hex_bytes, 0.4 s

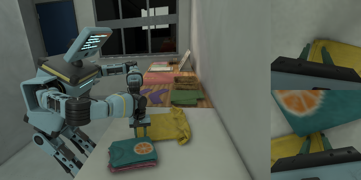R -10 534 795, 0 100 0, -100 0 -6, 36. L -28 534 1055, 1 100 -1, 100 -1 6, 39. Base. Camera 556, -2 31 95, 100 7 0

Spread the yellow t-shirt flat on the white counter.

80080181F800800800AB48037FF82F802801800ABC800800800
